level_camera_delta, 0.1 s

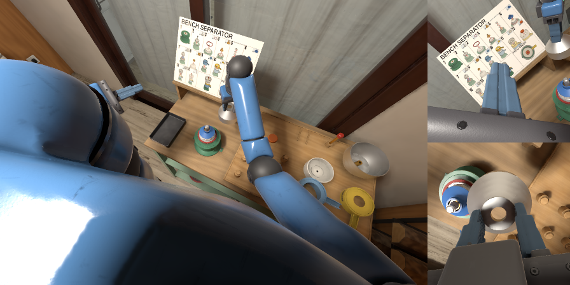R 70 583 462, -3 99 15, 98 0 22, 40. L -235 398 383, 71 21 67, 40 67 -63, 0. Base. Camera 882, 0 90 44, 100 0 0

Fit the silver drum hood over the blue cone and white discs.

R450503483499495500460 L500500500500500500501 B500500500
